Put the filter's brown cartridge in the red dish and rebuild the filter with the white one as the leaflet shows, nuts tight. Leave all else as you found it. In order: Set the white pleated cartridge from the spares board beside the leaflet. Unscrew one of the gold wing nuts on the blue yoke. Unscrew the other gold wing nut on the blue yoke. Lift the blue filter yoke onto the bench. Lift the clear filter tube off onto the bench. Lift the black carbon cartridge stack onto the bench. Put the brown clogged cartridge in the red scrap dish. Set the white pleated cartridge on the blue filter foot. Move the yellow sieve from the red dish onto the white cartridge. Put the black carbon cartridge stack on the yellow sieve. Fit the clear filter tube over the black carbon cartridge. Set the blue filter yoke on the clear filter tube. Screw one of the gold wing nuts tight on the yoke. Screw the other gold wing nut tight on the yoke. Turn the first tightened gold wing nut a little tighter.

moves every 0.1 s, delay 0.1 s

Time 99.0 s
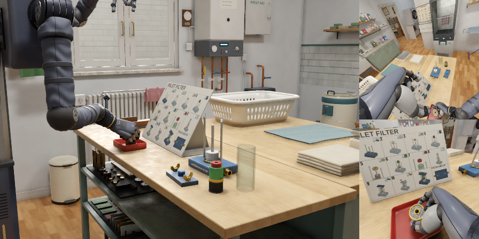C511 R447597656507574567599500490025t515517624i515572625m507543572r491540564l479539558e408554547 L442461660492594466403500523047t515496625i515411626m506457574r490460566l479461559e377464728

Rt501516497i502486497m500500497r500500497l501501497
Rm500500497
Rm500500497r499500497l500500498
Rm500500497r499500497l500500498
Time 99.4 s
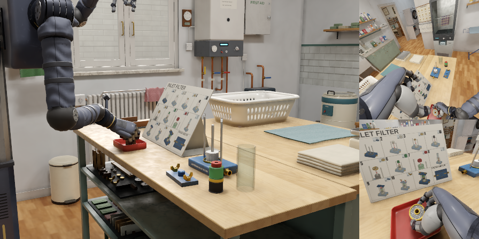C511 R447597656507574567599500490025t515518624i516572625m507543568r490540560l479540555e408554547 L442461660492594466403500523047t515496625i515411626m506457574r490460566l479461559e377464728

R500499500
R500491499m500500497r500501498l500501498
R502482497500502500500
R509475491500506500500
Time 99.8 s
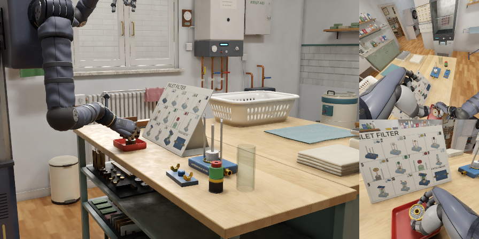C511 R447593655508574566599500488025t515518624i516572625m507543565r490541558l479540553e408554546 L442461660492594466403500523047t515496625i515411626m506457574r490460566l479461559e377464728

R517471484500510500500m500501498r500501499l500501499
R524469477500511500500e503498491
R529469472500511500500e507497489
R532471470500511500500m500501499r500501499l500501499e508496489
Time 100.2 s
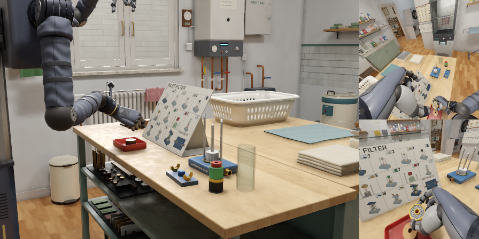C511 R455582647516574565597500475025t515518624i516572625m507544563r490541557l478541552e407553544 L442461660492594466403500523047t515496625i515411626m506457574r490460566l479461559e377464728

R533473469500511500500e508496489
R534475469500511500500e510495490
R534477469500511500500e511495490
R535478468500511500500e512495491
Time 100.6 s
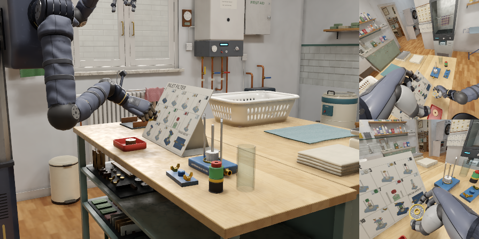C511 R470570633527574561592501460026t515518624i516572625m507545562r490542556l478542551e411551539 L442461660492594466403500523047t515496625i515411626m506457574r490460566l479461559e377464728

R535479468500511500500e512495491
R535480467500511500500e513494492
R536482467499511500500e514494492
R536483467499511499500e514494493
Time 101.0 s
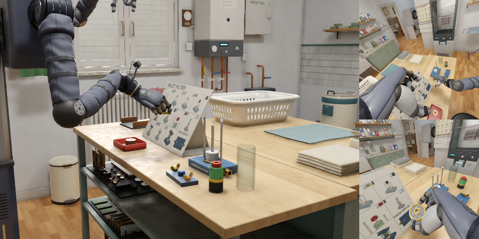C511 R486561619536574556584501445026t515518624i516572625m507545562r490542556l478542551e417549534 L442461660492594466403500523047t515496625i515411626m506457574r490460566l479461559e377464728

R537484466500511499500e514494493
R537486466500511500500e514494494
R537488466500511500500e514494496
R537490465499512500500e514494497
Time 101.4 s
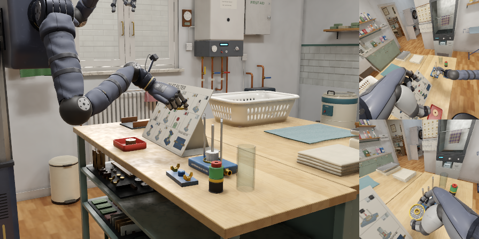C511 R502555604545574550574501433026t515518624i516572625m507545562r490542556l478542551e423546531 L442461660492594466403500523047t515496625i515411626m506457574r490460566l479461559e377464728

R538491465499512500500e514494499
R538494466500513500500e514495501
R537499467500514500500e513496503
R532505471500513499500e511498505
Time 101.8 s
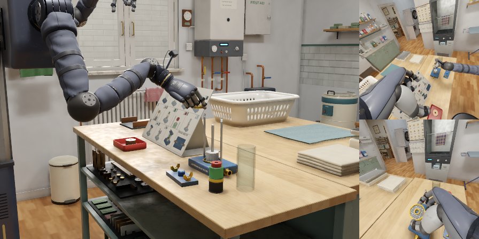C511 R521552587554575539558501418026t515518624i516572625m507545562r490542556l478542551e431543531 L442461660492594466403500523047t515496625i515411626m506457574r490460566l479461559e377464728

R525510477500512499500
R514517486499509500500
R505521495499505500500
R501520499
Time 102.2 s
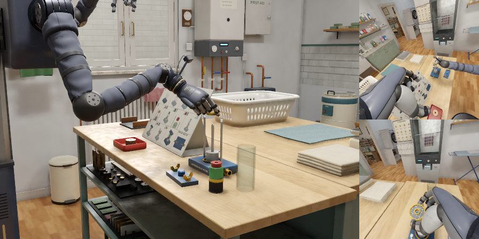C511 R529558580559575531547500412026t515518624i516572625m507545562r490542556l478542551e432543533 L443461660492594466403500523047t515496625i515411626m506457574r490460566l479461559e377464728

R500515500500501500500
R499509500
hold
hold
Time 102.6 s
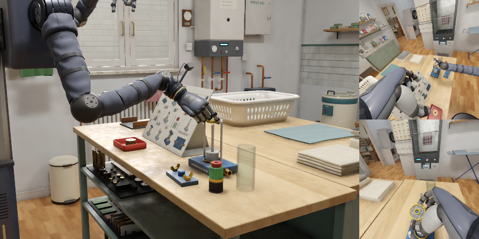C511 R529563580559575531546500411026t515518624i516572625m507545562r490542556l478542551e430545535 L442461660492594466403500523047t515496625i515411626m506457574r490460566l479461559e377464728

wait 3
R500498500
hold
hold
Rt502515498r499501500
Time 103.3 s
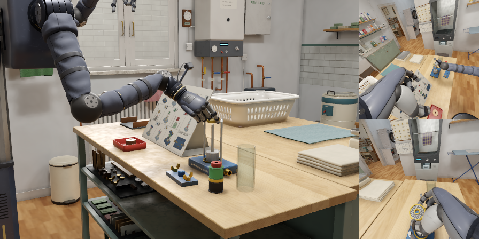C511 R529563580559575531546500411026t515518624i516572625m507545562r490542556l478542551e430545535 L442461660492594466403500523047t515496625i515411626m506457574r490460566l479461559e377464728

hold
hold
R499502500
R499505499
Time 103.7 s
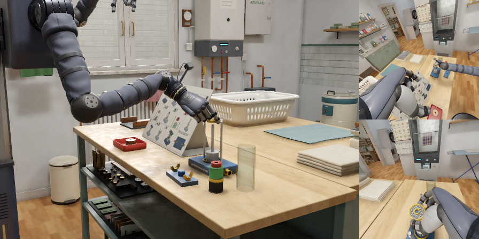C511 R529563580559575531546500411026t516518624i516572625m507545562r490543556l478542551e430545535 L442461660492594466403500523047t515496625i515411626m506457574r490460566l479461559e377464728

R499506499501500500500e499499497
R500506500
R500506500
R500506500
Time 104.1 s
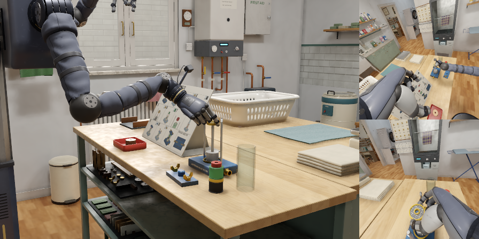C511 R529566579559574531546501411026t516518624i516572625m507545562r490543556l478542551e430545534 L442461660492594466403500523047t515496625i515411626m506457574r490460566l479461559e377464728

R499504500
hold
R500500500
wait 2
R500505500
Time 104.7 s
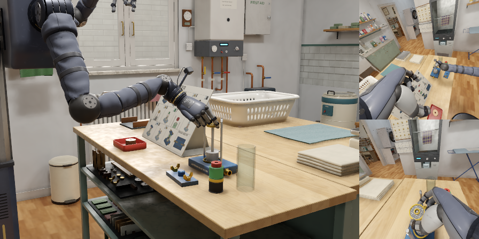C511 R529567579559574531546501411026t516518624i516572625m507545562r490543556l478542551e429545534 L442461660492594466403500523047t515496625i515411626m506457574r490460566l479461559e377464728

R500514500
R500523500
R500530500e494503502
R500532500e495503503
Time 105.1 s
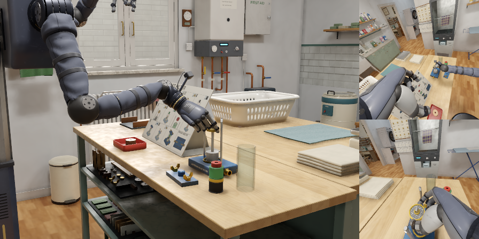C511 R529572579559574531546501411026t516518624i516572625m507545562r490543556l478542551e428546535 L442461660492594466403500523047t515496625i515411626m506457574r490460566l479461559e377464728

R500530500e496503504
R500524500
R500519500
R500514500
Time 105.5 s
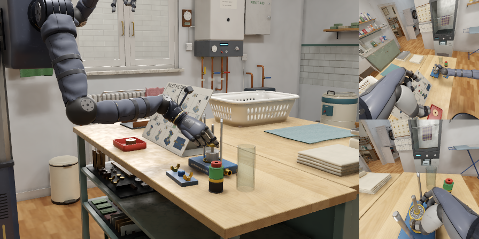C511 R529585579559574531546501411026t516518624i516572625m507545562r490543556l478542551e426547536 L442461660492594466403500523047t515496625i515411626m506457574r490460566l479461559e377464728

R500511500
R500506500
hold
hold
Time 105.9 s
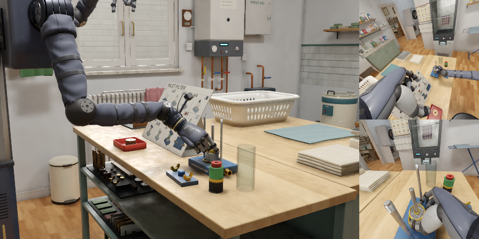C511 R529590579559574531546501411026t516518624i516572625m507545562r490543556l478542551e425548538 L442461660492594466403500523047t515496625i515411626m506457574r490460566l479461559e377464728

hold
hold
R500501500t500515497
hold
R500501499
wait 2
Rt500514498i501487498
R500502500t500507499i500494499
Rt500499500i500501500
Rt500498500i500502500
Rt500497500i500503500
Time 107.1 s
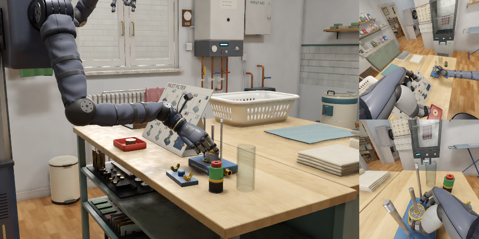C511 R529590579559574531546501411028t516517624i516574625m507545562r490543556l478542551e425548538 L442461660492594466403500523047t515496625i515411626m506457574r490460566l479461559e377464728

R501501500t500497500i500503500
R499499499t499492500i500509500m500499503r500499502l500499502
R493492496t499494500m500498507r501497504l500499503
R485484493t499496500m500498508r500498506l501498506
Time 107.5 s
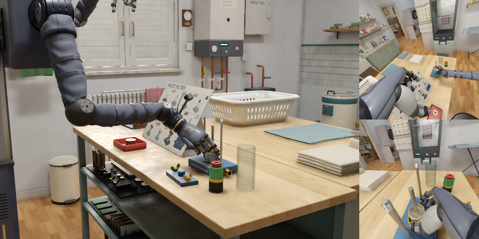C511 R528590579559575531546501411036t516511624i516580625m507544564r490542557l478542552e425548538 L443461660492594466403500523047t515496625i515411626m506457574r490460566l479461559e377464728

R480480490m500499507r500500504l501499503e488496481
R479480488500501500500i499501500m500500505r500500503l501498503e487495481
R480485483500506500500r500500502l501499503e485497488
R482491475499511499500m500501502r500500502e484500493
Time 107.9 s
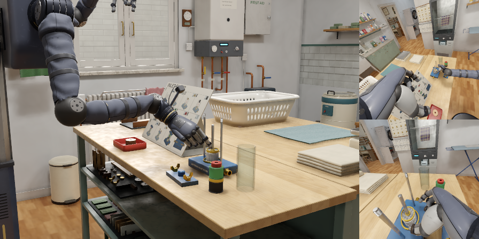C511 R520582574559574530545501410039t515509624i515584625m507543573r490541562l479539557e420547531 L442461660492594466403500523047t515496625i515411626m506457574r490460566l479461559e377464728

R483496466499514499500r500500502l500500502e483501493
R483499458499516500500r500500502e482500492
R485502454500517500500l500500501e483498493
R489506452500517500500e485498494
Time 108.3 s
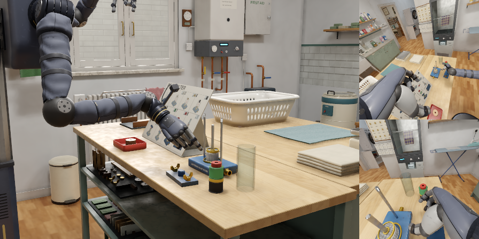C511 R513581558565574516524500403040t515509624i515584625m507544574r490541565l479539559e412546527 L442461660492594466403500523047t515496625i515411626m506457574r490460566l479461559e377464728

R493510453500516500500e490499496
R496512457500515500500e495500499
R500513465500513500500e500501502
R503513473499511500500
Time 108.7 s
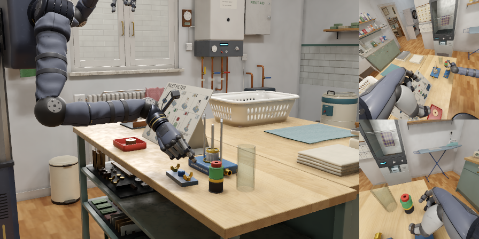C511 R510585538567574501501500400040t515509624i515584625m507544574r490541566l479539560e407546525 L442461660492594466403500523047t515496625i515411626m506457574r490460566l479461559e377464728

R504510483499509500500
R504506492500507500500
R503503497
hold
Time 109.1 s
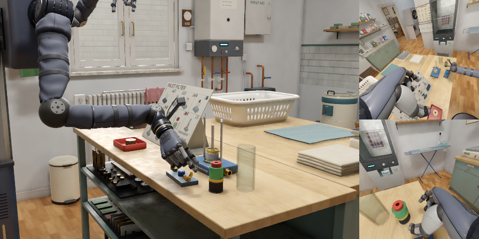C511 R512589531566574493489500401040t515509624i515584625m507544574r490541566l479539560e409547528 L442461660492594466403500523047t515496625i515411626m506457574r490460566l479461559e377464728

hold
hold
R508506499
R517513498
R522518498
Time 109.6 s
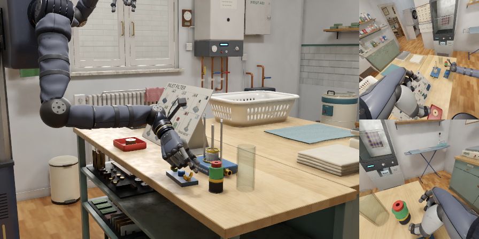C511 R514591530567574493489500401040t515509624i515584625m507544574r490541566l479539560e412547529 L442461660492594466403500523047t515496625i515411626m506457574r490460566l479461559e377464728

R523519498
R521517497
R518515497
R513511499e516498506
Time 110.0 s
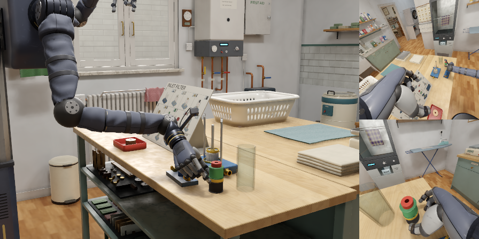C511 R523598529567574492489500401040t515509624i515584625m507544574r490541566l479539560e419548533 L443461660492594466403500523047t515496625i515411626m506457574r490460566l479461559e377464728

R509507500e512498503
R505504499
hold
hold
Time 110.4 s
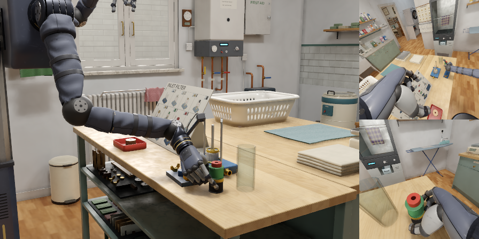C511 R527602529567574492489500401040t515509624i515584625m507544574r490541566l479539560e424547535 L442461660492594466403500523047t515496625i515411626m506457574r490460566l479461559e377464728

hold
R499499500t500508500i500491500
Rt500512500i500488500
Ri500488500
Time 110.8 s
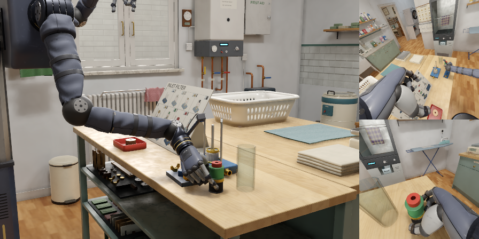C511 R527601529567574493489500401038t515510624i515582625m507544574r490541566l479539560e424547535 L442461660492594466403500523047t515496625i515411626m506457574r490460566l479461559e377464728

Rt500501500i501495500
Rt500501499i501496499
Rt500508498i501490498m500500498r500500498l500500498
Rt501516497i502485497m500500497r500500497l501500497
Rt501517497i501485497m500500497
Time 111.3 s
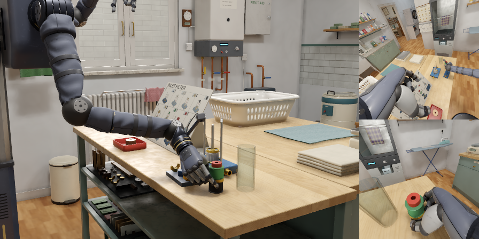C511 R527601529567574493489500401027t515516624i515573625m507544574r490541565l479539559e424547535 L442461660492594466403500523047t515496625i515411626m506457574r490460566l479461559e377464728

Rt501518497i502483496m500500497r500500497l501501497
Rm500500497r500500497
Rm500500497l500500498
Rm500500497r500500497l500500498
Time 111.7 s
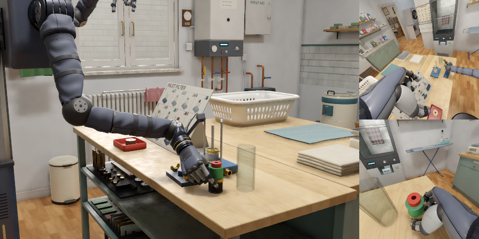C511 R527602529567574493489500401025t515518624i515572625m507544569r490541561l479540555e424547535 L442461660492594466403500523047t515496625i515411626m506457574r490460566l479461559e377464728

hold
R500495500m500500497r500501497l500501498
R500485501
R499472504500498500500t502518497m500500497l500501498
R497461508500495500500
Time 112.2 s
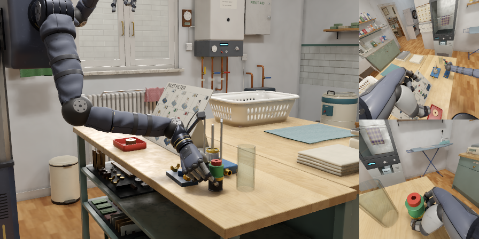C511 R527599529567574493489500401025t515518624i515572625m507544565r490541558l479540553e423547534 L443461660492594466403500523047t515496625i515411626m506457574r490460566l479461559e377464728

R496455514500493500500m500501498r500501499l500501499e494494484
R495453520500492500500e497494485
R496453524500491500500e500495490
R497454527500491500500e504496494
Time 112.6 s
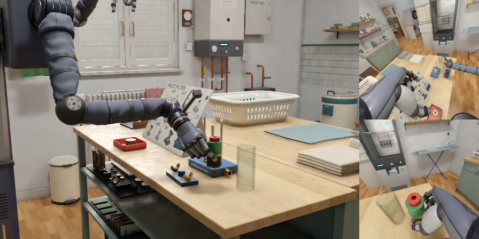C511 R525578536567574500500500400026t515518624i515572625m507545563r490542557l478542551e421545527 L442461660492594466403500523047t515496625i515411626m506457574r490460566l479461559e377464728

R498456530500491500500e508496497
R498458533500491500500e512497500
R500461536500490500500e515497504
R501464539500489500500e518497507
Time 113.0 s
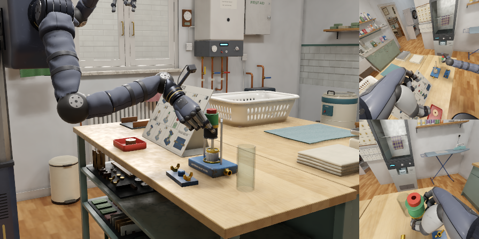C511 R524559550566574509514500401026t515518624i515572625m507545563r490542556l478542551e425543527 L442461660492594466403500523047t515496625i515411626m506457574r490460566l479461559e377464728

R504470542500488500500e520497510
R506477545500486500500e521498513
R508487544500486500500e518499513
R509499538501487500500e512499510
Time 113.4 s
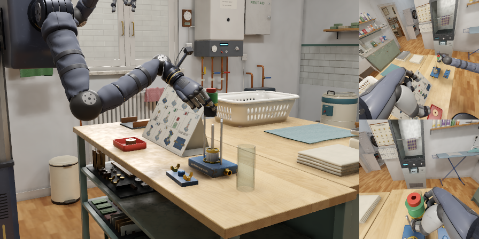C511 R526548567564575520530500405026t515518624i515572625m507545563r490542556l478542551e432542531 L442461660492594466403500523047t515496625i515411626m506457574r490460566l479461559e377464728

R507511526501489500500
R504521513500493500500
R501523504500496500500
R499518500
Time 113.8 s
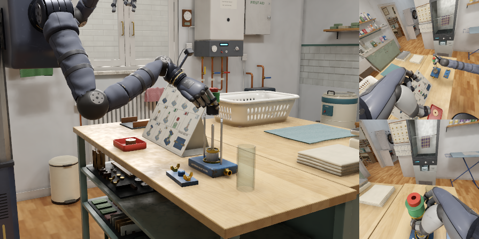C511 R529552579560575529544500410026t515518624i515572625m507545563r490542556l478542551e435543534 L443461660492594466403500523047t515496625i515411626m506457574r490460566l479461559e377464728

R499511499
hold
R500501500t503517497r499501499
hold
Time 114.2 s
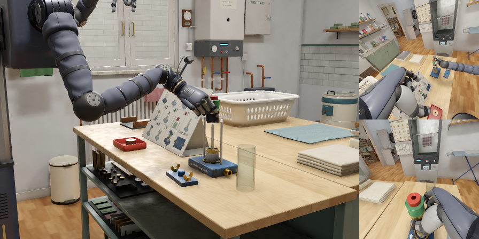C511 R529557579559575530546500411026t515518624i515572625m507545563r490542556l478542551e432544534 L442461660492594466403500523047t515496625i515411626m506457574r490460566l479461559e377464728

hold
hold
hold
hold
R499501500500500499500
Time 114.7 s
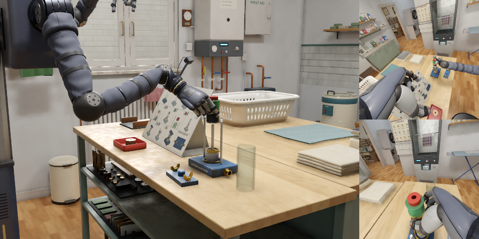C511 R529558579559575530546500411026t516518624i515572625m507545563r490543556l478542551e432544534 L442461660492594466403500523047t515496625i515411626m506457574r490460566l479461559e377464728

R499504499
R500506499
R500505500
R500505501
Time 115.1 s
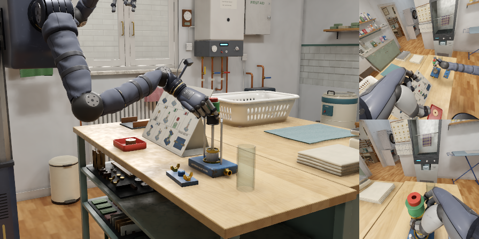C511 R529560579560574530546500411026t516518624i515572625m507545563r490543556l478542551e431544534 L442461660492594466403500523047t515496625i515411626m506457574r490460566l479461559e377464728

R499505500
R499503500
hold
hold
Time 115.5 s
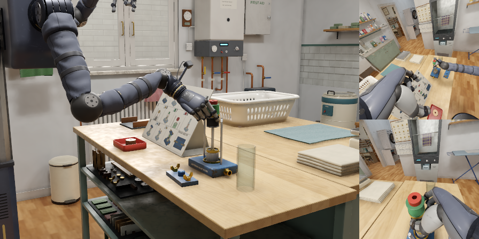C511 R529561579560574530546500411026t517518624i515572625m507545563r490543556l478542551e430544534 L442461660492594466403500523047t515496625i515411626m506457574r490460566l479461559e377464728

hold
R500511500t500517497e499500499
R500523500e495502500
R500531500e493504502
R500534500e492504503
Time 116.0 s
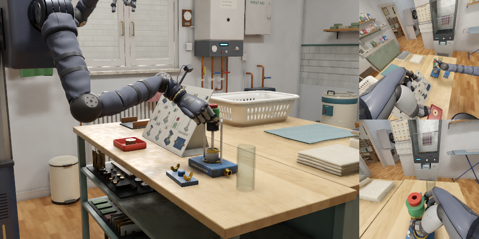C511 R529568579560574530546500411026t516518624i515572625m507545563r490543556l478542551e429545534 L442461660492594466403500523047t515496625i515411626m506457574r490460566l479461559e377464728

R499531499e494504503
R499524500e495503503
R499517500e497502503
R500511500
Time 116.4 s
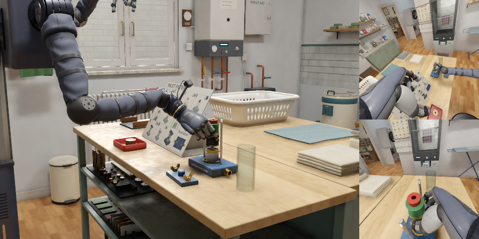C511 R529579579560574530546500411026t515518624i515572625m507545563r490543556l478542551e427546535 L442461660492594466403500523047t515496625i515411626m506457574r490460566l479461559e377464728

R500505499
hold
hold
hold
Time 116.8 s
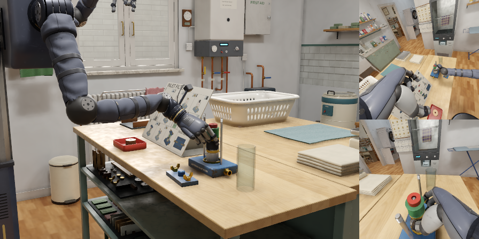C511 R529582579560574530546500411026t516518624i515572625m507545563r490543556l478542551e426547536 L442461660492594466403500523047t515496625i515411626m506457574r490460566l479461559e377464728

R500501500t501509499i501491499
R500502500t499500500i500500501
Rt500499500i500502500
Rt500497500i500503500
Rt500497500i500503499
R499499499t500492500i500508500m500499503r500499502l500499501
